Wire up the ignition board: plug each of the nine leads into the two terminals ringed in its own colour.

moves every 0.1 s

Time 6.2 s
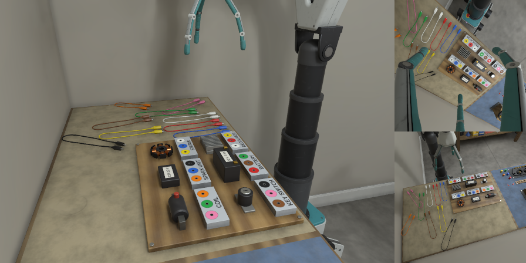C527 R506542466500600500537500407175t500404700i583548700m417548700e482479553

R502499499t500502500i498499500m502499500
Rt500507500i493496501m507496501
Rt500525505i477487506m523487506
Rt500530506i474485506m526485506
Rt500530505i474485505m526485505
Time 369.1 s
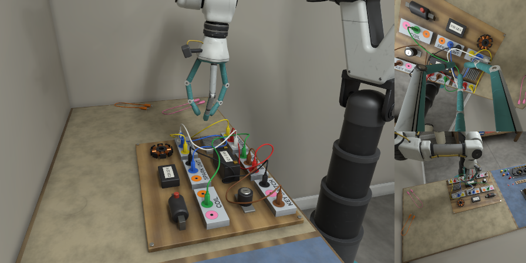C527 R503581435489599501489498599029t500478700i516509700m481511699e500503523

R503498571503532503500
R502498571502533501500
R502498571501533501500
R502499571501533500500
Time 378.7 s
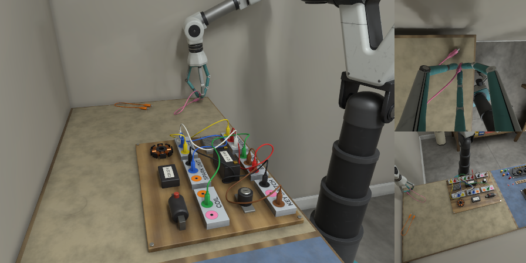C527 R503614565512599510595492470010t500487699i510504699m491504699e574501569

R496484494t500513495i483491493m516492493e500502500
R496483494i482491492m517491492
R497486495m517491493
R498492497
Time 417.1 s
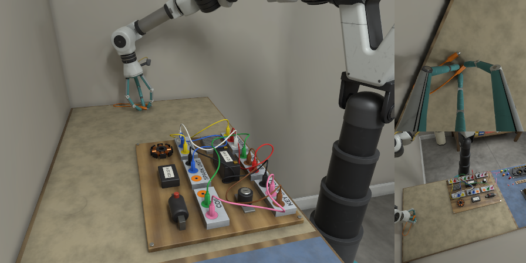C527 R440621548518598508520505402019t500491699i518507699m483510699e509510535

Rt500498501i498501500
Rt500496501i499501500
Rt500495500
R503498500t500499500
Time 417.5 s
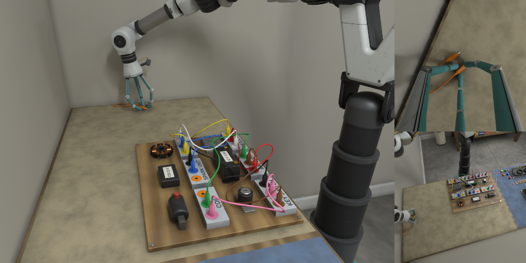C527 R440621548518598508520504402021t500487700i517508699m484510700e509510535

R504497500i500500501
Rt500503500
hold
hold
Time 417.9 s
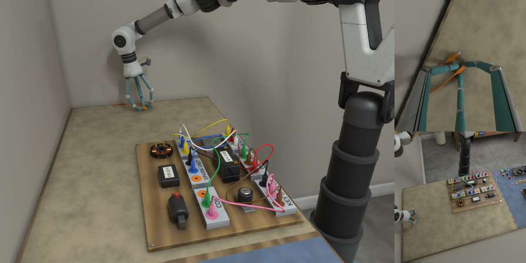C527 R440621548518598508520504402020t500489700i517508700m483510700e509509536

Ri500501500
hold
Rm505497500
Rm503498501
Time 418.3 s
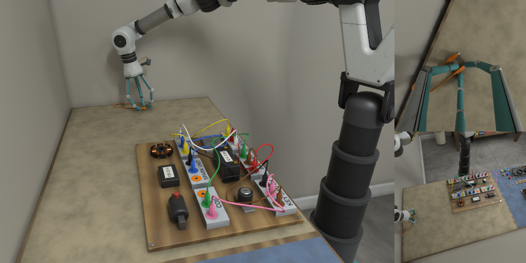C527 R441621548518598508520505402020t500489700i517509700m484510700e509509536

R502498499
Rm501499500
hold
Rm501499500
Rm502499500
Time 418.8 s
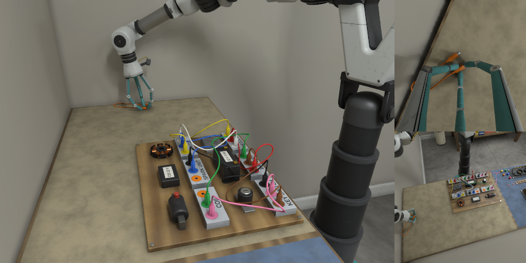C527 R440621548518598508520505402018t500489700i518509700m487508701e509509536

hold
Rm502498500
Rm502498500
Rt500500499
Ri500501501m502498500
hold
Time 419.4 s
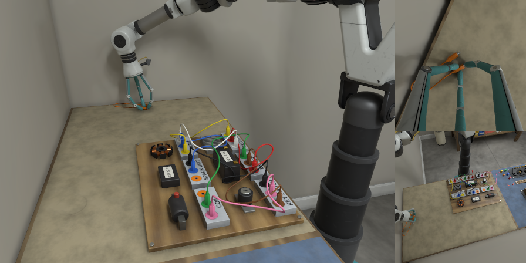C527 R440621548518598508520505402017t500489699i518510700m488507702e509509536

Rm502499500
hold
R503497499t500501500
R503493499
R503488499t500502501
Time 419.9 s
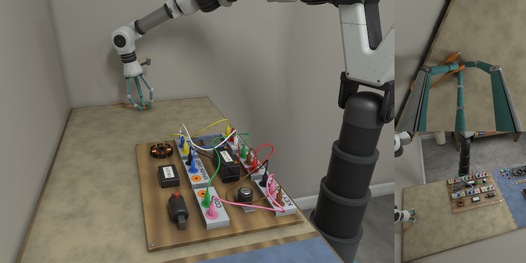C527 R440620548518598509520505402017t500489699i518510701m489507702e509509536

R501481500t500501501m502499500
R499479500m501499500
R500484500t500499500
hold
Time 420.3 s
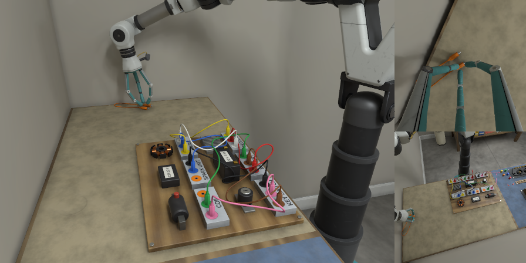C527 R440616549518598508520505402015t500490700i518510701m491506702e510507537

hold
hold
Ri497499499
Ri494497499
hold
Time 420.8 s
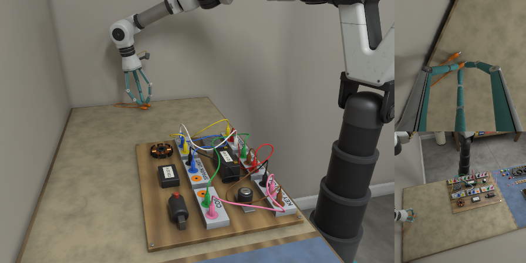C527 R440615549518598508520505402013t500489700i515509700m491506702e510507537

Ri495497500
Ri496498500
hold
hold
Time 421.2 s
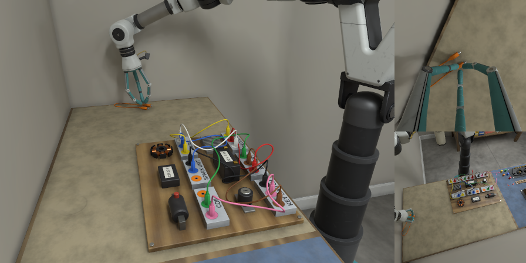C527 R440615549518598508520505402009t500489700i509506700m491506702e510507537

hold
hold
R501493500t500506500i495497500m507496498
R499488501
R496483501t500506499i495497499
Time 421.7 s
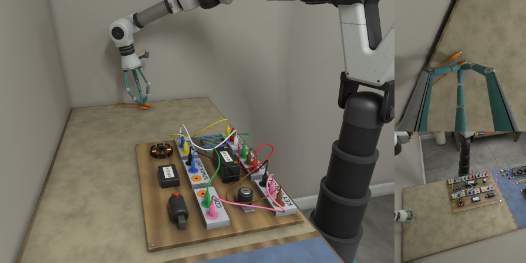C527 R439613549518598509520505402000t500494700i506504700m495503701e510507537

R495481501t500504498i496497498m505497498
R496485500t500506498i493496497m509495497
hold
hold
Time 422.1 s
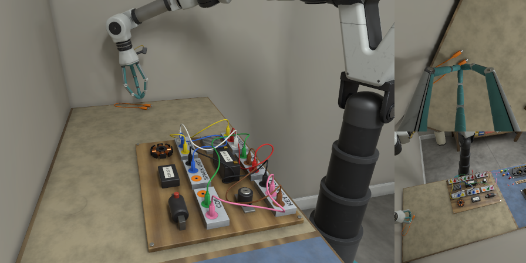C527 R437609549518598508520505402000t500495700i505503700m496503701e509506536

Rt500505498
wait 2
Rt500496499i505503499m495502499
hold
Rt500496499i505503500
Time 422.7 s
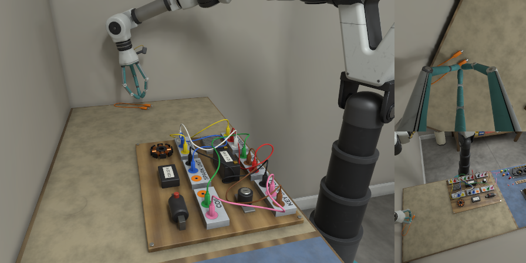C527 R437609549518598508520505402006t500491699i509506699m492504700e509506536

Rt500493500i507504501m495503499
Rt500493500m495503499
Rt500492501m494504500
Rt500492501m493504501
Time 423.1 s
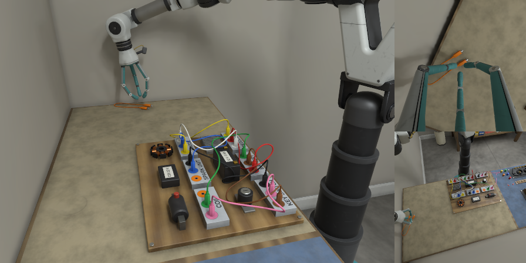C527 R437609549518598508520505402019t500484699i515509700m487508699e509506536

Rm494504501
hold
Rm498501500
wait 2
R507503498
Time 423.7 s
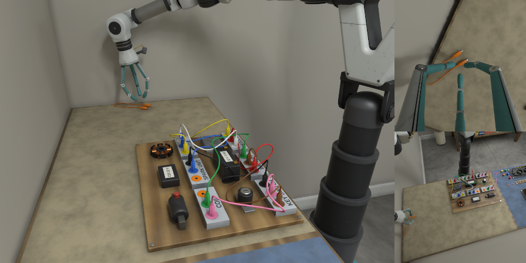C527 R437609549518598508520505402028t500478700i515509700m481511700e509506536

R510507497
R510507497
hold
hold
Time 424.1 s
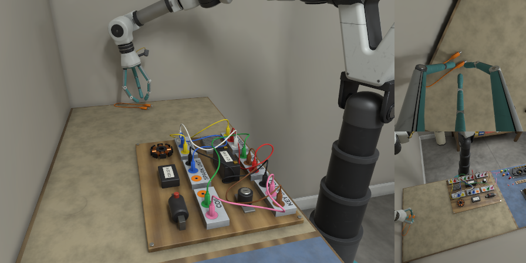C527 R439612549518598509520505402028t500478700i515509700m481511700e510506538

hold
hold
R504507499500498500500
R504516500500496500500
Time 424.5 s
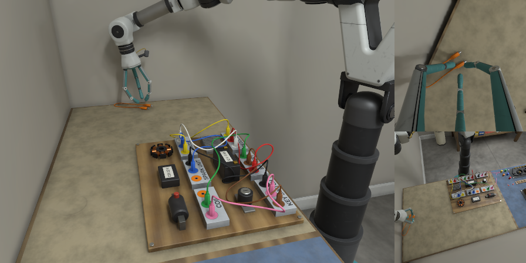C527 R439613549518598509521505402028t500478700i515509700m481511700e510506537

R504521500
R503520499
R503514500
R503508499
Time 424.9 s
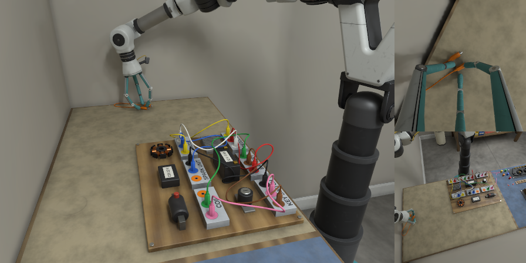C527 R439619549518598509524505403028t500478700i515509700m481511700e509509535

R504504499
R505502498
R506502498
R506502498
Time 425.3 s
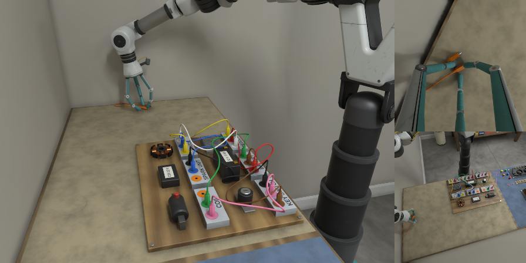C527 R440621549518598509524505403028t500478700i515508699m481511700e509510535

R505502499
hold
hold
Rt500503501m503499501
hold
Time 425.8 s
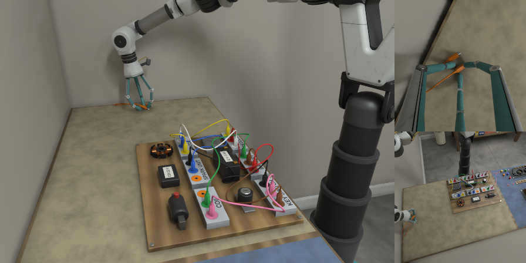C527 R441621549518598509524504403026t500480700i515508699m482510700e509510536

Rt500504500
Rt500505499m499501501
Rt500506499i501501500
Ri501501501m497502501
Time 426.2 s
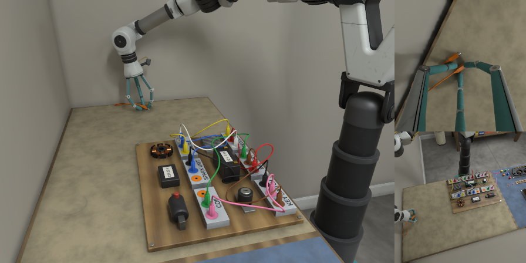C527 R441621549518598509524504403021t500486700i516508699m484510700e509510536

Rt500504500
Rt500504500i502500501m496502501
Rt500504500
R503501499t500505499
